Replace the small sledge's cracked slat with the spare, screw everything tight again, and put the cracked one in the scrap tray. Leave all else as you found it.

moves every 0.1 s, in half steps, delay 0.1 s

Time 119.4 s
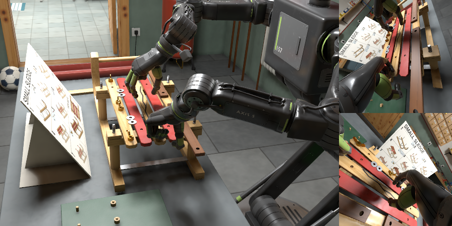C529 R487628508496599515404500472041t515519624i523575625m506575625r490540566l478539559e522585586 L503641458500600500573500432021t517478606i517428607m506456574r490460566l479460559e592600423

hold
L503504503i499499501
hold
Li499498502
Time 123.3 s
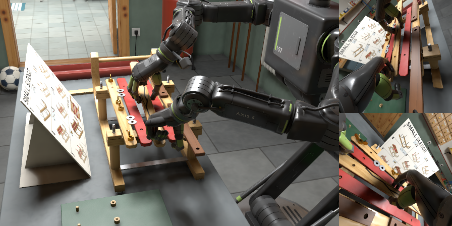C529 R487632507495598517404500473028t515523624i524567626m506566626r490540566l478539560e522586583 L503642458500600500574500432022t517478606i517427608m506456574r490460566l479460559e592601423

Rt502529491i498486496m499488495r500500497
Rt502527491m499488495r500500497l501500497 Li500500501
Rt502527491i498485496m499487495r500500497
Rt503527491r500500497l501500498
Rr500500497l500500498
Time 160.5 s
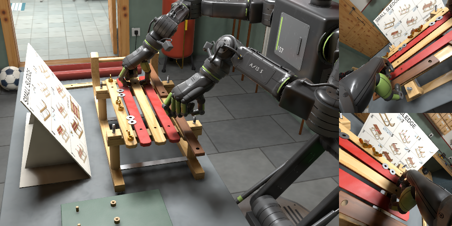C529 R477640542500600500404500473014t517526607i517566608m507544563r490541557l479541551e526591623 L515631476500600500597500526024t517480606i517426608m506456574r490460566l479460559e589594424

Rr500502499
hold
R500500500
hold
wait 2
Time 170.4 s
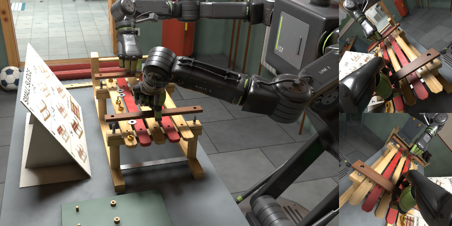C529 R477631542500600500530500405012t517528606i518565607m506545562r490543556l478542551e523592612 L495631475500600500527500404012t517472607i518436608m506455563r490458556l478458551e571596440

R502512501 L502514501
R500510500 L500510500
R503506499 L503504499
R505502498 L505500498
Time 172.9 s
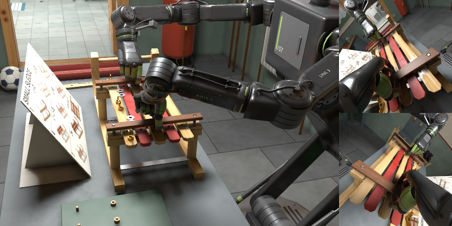C529 R477637542500600500530500405012t517528606i518565607m506545562r490543556l478542551e523595612 L495637475500600500527500404012t517472607i518436608m506455563r490458556l478458551e572599439

L500502504
R502500501 L502500501
R503500499 L503500499
R503500497
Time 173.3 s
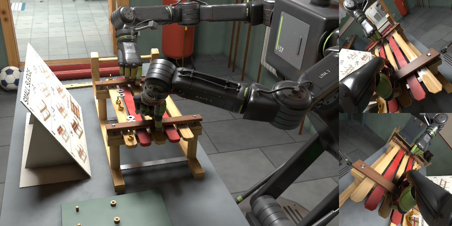C529 R477637542500600500530500405012t518528606i518565607m506545562r490543556l478542551e523595612 L495638476500600500527500404012t517472607i518436608m506455563r490458556l478458551e571599440

hold
hold
R504496501
R504498501
R504502501500502500500 L504502500
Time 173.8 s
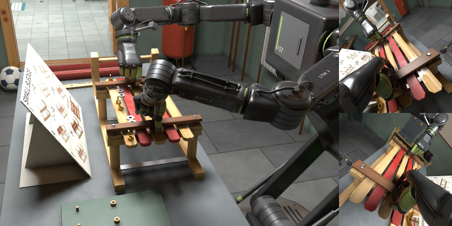C529 R477637542500600500530500405012t517528606i518565607m506545562r490543556l478542551e523595612 L495638475500600500527500404012t517472607i518436608m506455563r490458556l478458551e571599440

R502508501 L504508500
R502508501 L502510501
R502506501 L502506501
R504502501
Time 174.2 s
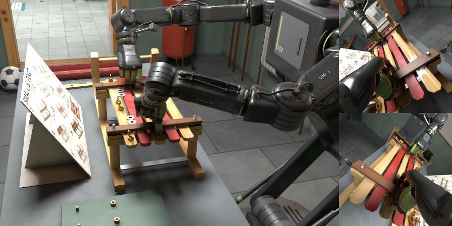C529 R477639542500600500529500404012t517528606i518565607m506545562r490543556l478542551e524597612 L495640475500600500527500404012t517472607i518436608m506455563r490458556l478458551e572600440

L502498501
hold
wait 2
R502500501t500504498i501495498 Lt500496498i500505498
Rt500501500i500499500 Lt501500500i500501500
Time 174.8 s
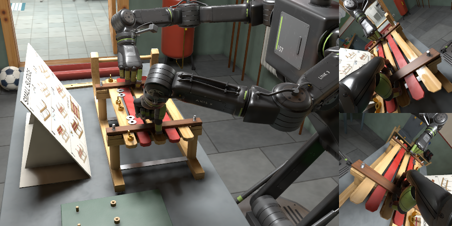C529 R477640542500600500529500404012t517528606i518565607m506545562r490543556l478542551e524597612 L495640475500600500527500404012t517472607i518436608m506455563r490458556l478458551e572600440

Rt500498500i500502500 Lt500502500i500498500
Rt500497500i500502500 Lt499504501i500496500
Ri500502500
Lt500502500m500500501
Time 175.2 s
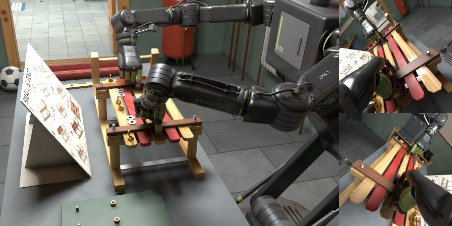C529 R477640542500600500529500404014t517527606i517567607m506545562r490543556l478542551e524597612 L495640475500600500527500404015t517474607i518433608m506455563r490458556l478458551e572600440

R502484501m500499503r500499502l500499502 L504486501t500500499m500501505r500502503l500501501
R502464501m500499505l500499504 L504466501t500499499m500501506r500503503l501503503
R503454499500506500500m500498507r500498505e496476499 L502454501500494500500i500500499m500501507r500501505l501502505
R500460496500516500500m500499507e498476506 L497458501500486500500m500500506r500500504e500476496
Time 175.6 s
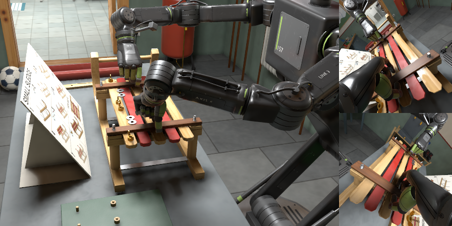C529 R477636542500600500529500404015t517525606i517568607m506544565r490542557l478541553e523595612 L495637475500600500527500404017t517476607i518431608m506456567r490460558l478460552e571599440

R496470494500526500500m500500506l500500502 L492470503500476500500r500500503l500500502
R492480493500532500500r500498503 L490482505500468500500i499500500r500500502l500499503
R491490490500534500500r500498503l500500502 L490490505500466500500m500500501r500500502
R493496491500536500500m500500501r500499503 L488494504500466500500m500500501r500500502l500500502
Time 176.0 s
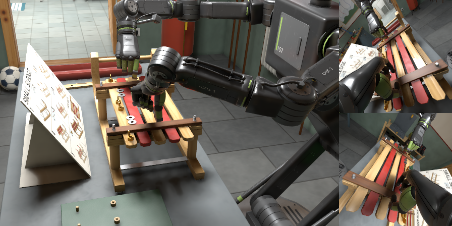C529 R475630541500600500512500401015t517525606i517568607m506543573r490540562l478540556e524591615 L493630476500600500543500410016t517475607i517431607m506456573r490460562l478461556e573596438

R493498491499536502500l501500501 L488498504500464500500r500500502l500500501
R493498491499536502500r500501502l501499502 L489498506500464500500r500500502
R493498491500536500500 L489498506499464502500l501500501
R492498493500536500500 L490500505499464502500
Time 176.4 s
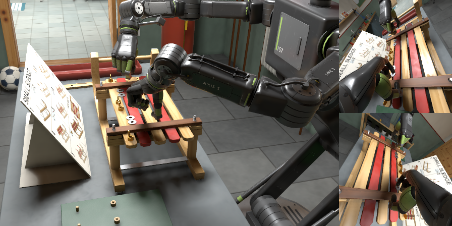C529 R473630538501600500481500402015t517525606i517568607m506543574r490540565l479540559e524591618 L490630477500600500568500427016t517475607i517431608m506456574r490460565l478460559e575595435

R493498491501536503500e499484502 L490500505500466500500
R493500491501536503500e501484503 L488500504500466500500
R493500491499536502500e499488497 L488500504500464500500
R491500490500536500500 L489500506500464500500
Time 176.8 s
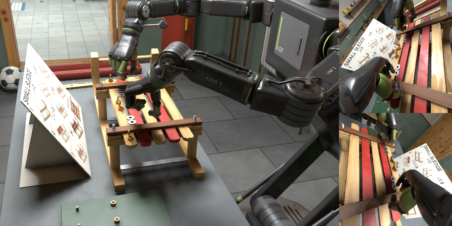C529 R471630536500600500458500409015t517525606i517568607m506543574r490540566l479539559e525588619 L487630477500600500584500445016t517475607i517431608m506456574r490460566l479460559e575594435

R492498488500536500500 L489498506499466502500e494484504
R494498489500536500500 L488498504499466502500e491484507
R493498491499536502500 L489498502500464500500e487492512
R493500491499536502500 L489500506500464500500
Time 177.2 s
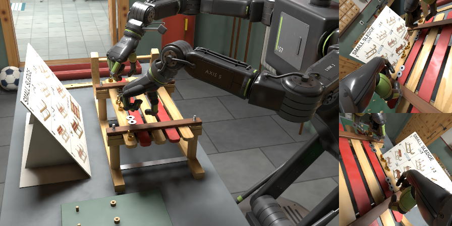C529 R469631534500600500435500424015t517525606i517568607m506543574r490540566l479539559e524585617 L484631478500600500595500469016t517475607i517431608m506456574r490460566l479460559e574592436

R493500491500536500500 L489500506500464500500
R493500491500536500500 L490500505500464500500
R492498493500534500500 L489500502500466500500
R495498492500530500500 L490500505500470500500
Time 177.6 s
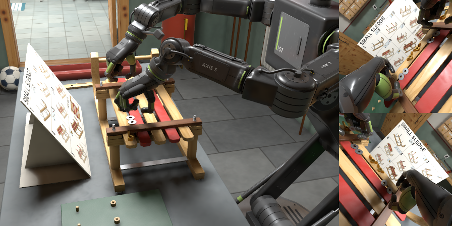C529 R467631531500600500416500445015t517525606i517568607m506543574r490540566l479539559e523584614 L481631479500600500600500497016t517475607i517431608m506456574r490460566l479460559e571591439

R498498495502520501500 L494498504498480499500
R501498498502508501500 L499498502498490499500
R502498501499502502500
hold
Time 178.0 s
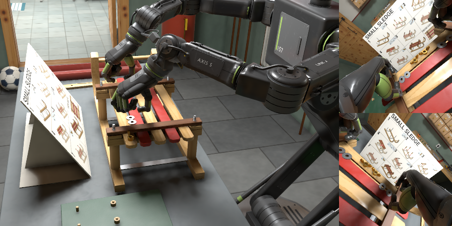C529 R465631530500600500409500459015t517525606i517568607m506543574r490540566l479539559e523583610 L479631480500600500599500513016t517475607i517431608m506456574r490460566l479460559e568590442

R502498501500500500500
hold
L502498501
hold
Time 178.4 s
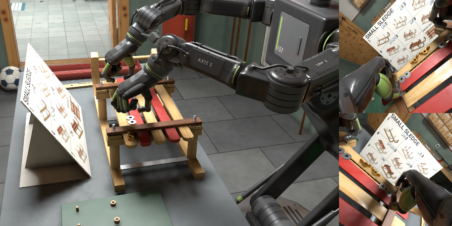C529 R465631530500600500409500459015t517525606i517568607m506543574r490540566l479539559e523583610 L479632480501600500599500513016t517475607i517431608m506456574r490460566l479460559e568590442

hold
R504518500 L500518504500502500500
R505538498e498512493 L500538506
R503544497e498516493 L500542504e501520503
R503532499 L501534503e499510504
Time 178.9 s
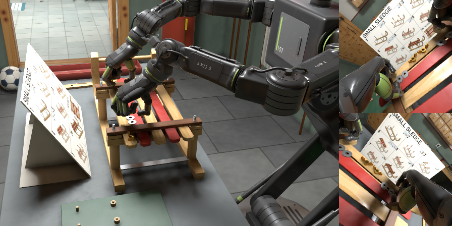C529 R466636530500600500409500459015t517525606i517568607m506543574r490540566l479539559e523584610 L479636480501600500599499512016t517475607i517431608m506456574r490460566l479460559e568593442

R503516499 L499514502501500503500e502506501
L504506501
R504500501 L504500501
hold
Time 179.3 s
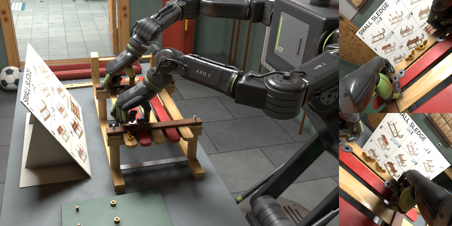C529 R466640529500600500409500459015t517525606i517568607m506543574r490540566l479539559e522586609 L478640481500600500599500512016t517475607i517432607m506456574r490460566l479460559e569594442

Rt500505500i500496501 Lt501495500i501504501
hold
Ri500496501 Li500505501
Rt500502500i500496500 Lt500498500i500505500
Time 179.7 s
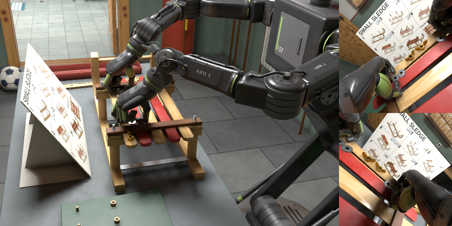C529 R466640529500600500409500459009t517530606i518565607m506543574r490540566l479539559e522587609 L478640481500600500599500512010t518470607i518435608m506456574r490460566l479460559e568594442

Ri501495500 Li500505500
Rt500498500i500499500 Lt500503500i500501500
Rt500501499i500498499m500500499r500500499l500500499 Lt500500499i500502499m500500499r500500499
Rt500504498i500496498m500500497r500500497l500500497 Lt500498498i500503498m500500497r500500497l500500498
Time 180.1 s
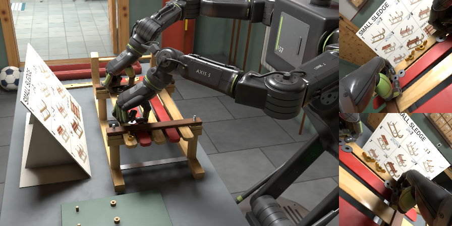C529 R466640530500600500409500459009t517529606i518563607m506543574r490540566l479539559e522587609 L478640481500600500599500512010t518472606i518438607m506456574r490460566l479460559e568594442

Rt500502499i500498499 Lt500496499i501504499
R502496501t500502499i500497499m500500497r500500497l501500498 L502496501t500496499m500500497r500500497l500500497
R502492501t500504498i501494498m500500497r500500497l501501498 L502492501t500496498i501506498m500500497r500500497
R502484501t500505498m500500497l501501498 L502484501t500495497i501507497m500500497r500500497l500500498
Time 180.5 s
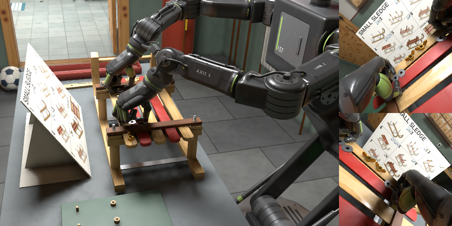C529 R466640530500600500409500459008t518530606i518563607m507543570r490540562l479540556e522587609 L478640481500600500599500512009t518471607i518438608m506456570r490460562l479460556e568594442

R502474501t500506498i501493498m500500497r500500497l500500498 L502474501t500494497i501508497m500500497r500500497l500499498
R502462501i501493497m500500497l500500498 L504462500
R504452501m500500497r500501497l500500498 L506452500m500500497r500499497l501499498
R514452508500498500500 L517452500500502500500
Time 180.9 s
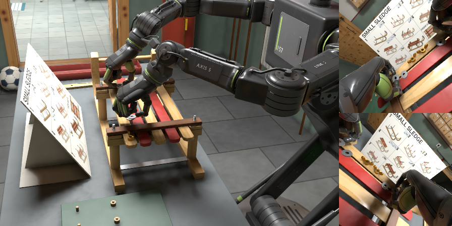C529 R466633530500600500409500459008t518530607i518563608m507544566r490540559l479540553e523583610 L479633481500600500599500512009t518470607i518438609m506456566r490460559l479459554e568591442

R531460514500496500500m500501498l500501498 L532460501500504500500m500500497l500499498
R552472526500492500500m500501498r500501499 L559474503500508500500
R572484536500488500500e516488560 L582484503500512500500m500499498r499499499l500499498
R584494543500488500500 L595494504500512500500e551494451
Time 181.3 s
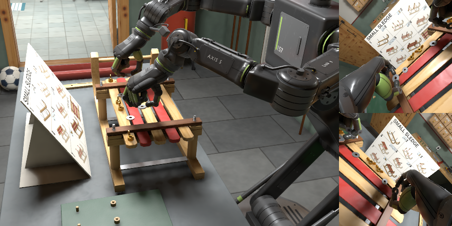C529 R474627534500600500411500455008t518530607i518563608m507545564r490541557l478541551e524581616 L488627481500600500600500507009t518470607i518438609m506456564r490459557l478458552e572589437

R588498544500488500500r499501499 L599498504501514498500
R582500542501488498500 L595498504501514498500r500498499
R575500539501488498500 L587500503499512497500
R566500534501490498500 L576502503499510497500
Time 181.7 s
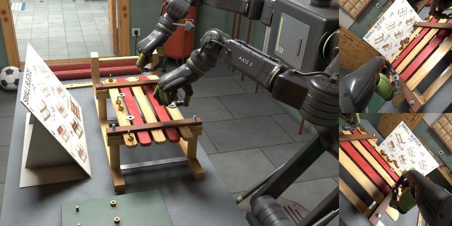C529 R494627545499600500416499446009t518530607i518563608m507545563r490542556l478541551e531581634 L511627482500600500600500497009t518470607i518438609m506455563r490457556l478458551e587589425

R556500528501490498500 L563502503501508498500
R543500521501492498500 L549500501501506498500
R532498517e513494522 L535498503500506500500
R518498509500498500500 L521498502
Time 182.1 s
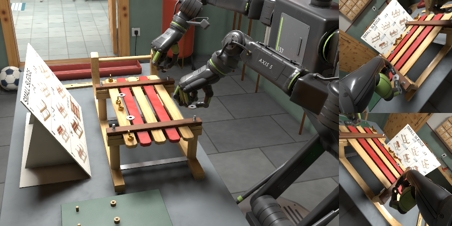C529 R503627549500600500419500441009t518530607i518563608m507545563r490542556l478541551e534581640 L521627483500600500600500492009t518470607i518438609m506455563r490457556l478458551e593589422

R506498502500498500500
R502500501 L502500501501500498500
hold
hold
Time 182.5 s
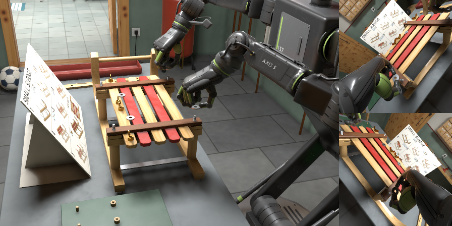C529 R505627550500600500419500441009t518530607i518563608m507545563r490542556l478541551e535580641 L523628483500600500600500491009t518470607i518438609m506455563r490457556l478458551e595589421

hold
hold
R502508501 L501508503
R504518501 L499516502
R504522500 L499520502
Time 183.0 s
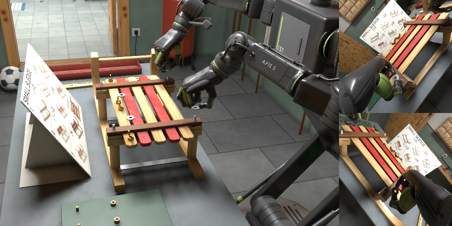C529 R505629550500600500419500441009t518530607i518563608m507545563r490542556l478541551e535581642 L522629483500600500600500491009t518470607i518438609m506455563r490457556l478458551e595590421

R504520500 L501520503
R502518501 L502518501
R502514501 L502514501
R500508500 L500510500
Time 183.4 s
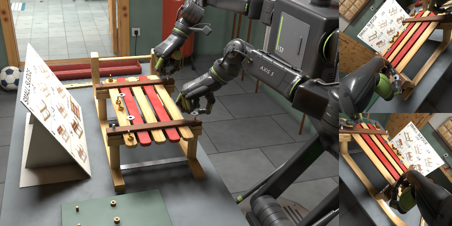C529 R505634550500600500419500441009t518530607i518563608m507545563r490542556l478541551e535583642 L522634483500600500600500491009t518470607i518438609m506455563r490457556l478458551e595592421

R498502499 L498504499
R501500498 L501500498
R505500498 L503500497
R507500498 L507502498
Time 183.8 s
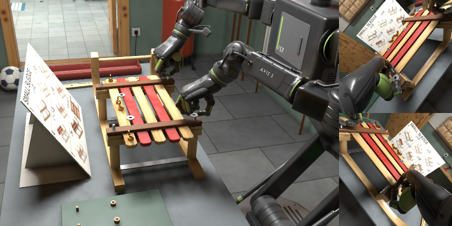C529 R505634550500600500419500441009t517530607i518563608m507545563r490542556l478541551e534584641 L522634483500600500600500491009t518470607i518438609m506455563r490457556l478458551e595592421

R507502503 L508502501
R505502504 L507502505t500495498i502509495
R502500505 L502500505
R499498504 L499498504
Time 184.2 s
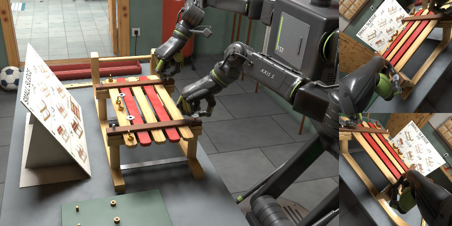C529 R505635550500600500419500441008t517530607i518563608m507545563r490542556l478541551e535584642 L523635483500600500600500491009t518470607i518438608m506455563r490457556l478458551e595593421

R497498503 L497498503
R497498501 L497498501
R496498499 L498498499
R498500499 L500500500
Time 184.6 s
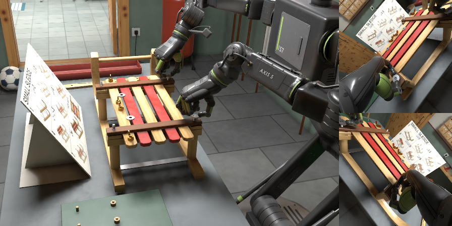C529 R505635550500600500420500441009t518530607i518562608m507545563r490542556l478541551e535584642 L522635483500600500600500491009t518471608i518439607m506455563r490457556l478458551e595593421

R502500501 L504500501
Lt500493496i501507497
hold
hold
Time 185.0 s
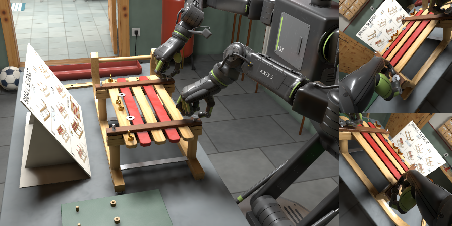C529 R505635550500600500419500441009t518529607i518562608m507545563r490542556l478541551e535584641 L522635483500600500600500491009t518471608i518439608m506455563r490457556l478458551e595593421

R504506501 L502506501
R504512501t500507496i501494498r500501499 L502514501
R504508501
R502502501
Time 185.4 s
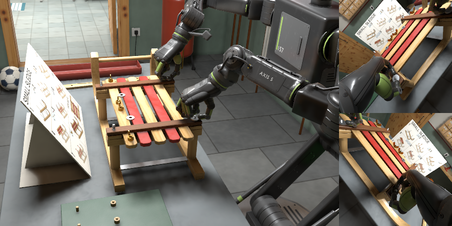C529 R505637550500600500419500441009t518530607i518562608m507545563r490543556l478541551e535585642 L522637483500600500600500491009t518471608i518439608m506455563r490457556l478458551e595594421

hold
R502498501 L502498501
Rt500505498i501495498 Lt500495497i501505497
Rt500502499i500498499 Lt500498499i500502499
